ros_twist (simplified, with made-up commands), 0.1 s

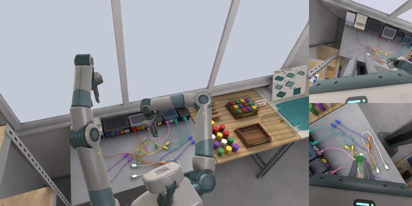R 517 -209 230, -22 -16 -96, -63 78 1, 17. L 643 118 572, 0 0 -100, 26 -97 0, 30. Base. Camera -183 212 1348, 61 -35 -71, -47 -88 3

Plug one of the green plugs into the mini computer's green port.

right_twist: {linear: {x: -0.009, y: 0.010, z: 0.288}, angular: {x: 0.26, y: -0.57, z: 1.51}}
right_gripper: {position: 0.000}
left_twist: {linear: {x: 0.000, y: 0.000, z: 0.000}, angular: {x: 0.00, y: 0.00, z: 0.00}}
left_gripper: {position: 0.030}
cmd_vel: {linear: {x: 0.000, y: 0.000}, angular: {z: 0.00}}
